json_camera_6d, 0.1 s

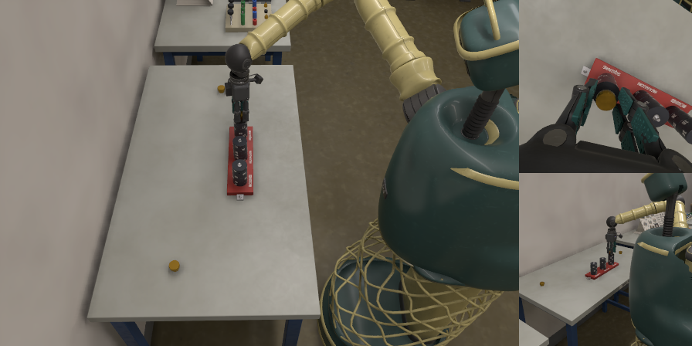R -68 -215 1503, -1 64 77, 18 76 -63, 38. Base. Camera 1153, 1 -64 -77
{"arm": {"position": [-0.068, -0.215, 1.503], "rotation": [0.984, -0.127, 0.123, 0.177, 0.760, -0.626], "gripper": 0.038}, "base": [0.000, 0.000, 0.000]}

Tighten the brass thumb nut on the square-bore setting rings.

{"arm": {"position": [-0.068, -0.215, 1.504], "rotation": [0.985, -0.126, 0.118, 0.172, 0.760, -0.627], "gripper": 0.038}, "base": [0.000, 0.000, 0.001]}
